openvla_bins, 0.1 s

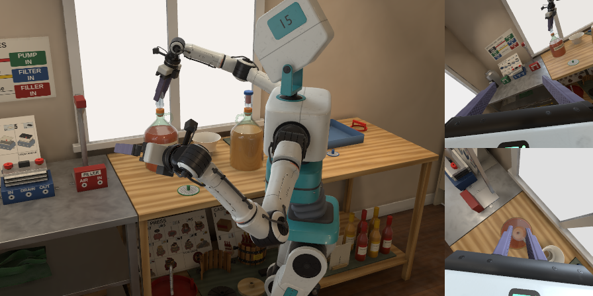R -285 -230 2140, -37 78 50, 42 -34 84, 35. L -214 16 1269, -59 -5 81, 78 21 58, 128. Base. Camera 950, 1 -92 -38

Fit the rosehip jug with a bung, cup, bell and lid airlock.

128 127 127 128 128 128 105 128 128 128 128 128 128 255 128 128 128
